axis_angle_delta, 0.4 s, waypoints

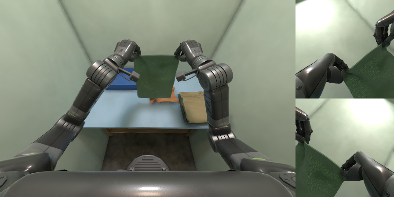R 520 -142 422, 76 20 -61, 60 15 79, 0, tips 16 41 125, 22 52 126, 4 52 125, -12 47 122, -28 49 109. L 521 50 421, 73 -30 -62, -57 23 -79, 0, tips 15 -47 121, 23 -55 126, 3 -55 125, -13 -49 122, -28 -50 109. Base. Head 0 52. Camera 68 0 665, 61 0 -79, 0 -100 0

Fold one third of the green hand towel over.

right position: 0.0 0.0 0.0; rotation: 0.19 0.98 0.11 0.4; thumb: 0.4 3.5 -1.8; index: -0.4 -2.2 -1.0; middle: 0.1 -0.8 -0.4; ring: 0.0 0.1 0.0; little: 0.0 0.0 0.0
left position: 0.0 0.0 0.0; rotation: 0.96 0.22 0.16 0.2; thumb: 0.5 -2.3 -1.3; index: -0.4 1.9 -0.9; middle: 0.2 0.8 -0.4; ring: 0.0 -0.1 0.0; little: 0.0 0.0 0.0
base: 0.0 0.0 0.0
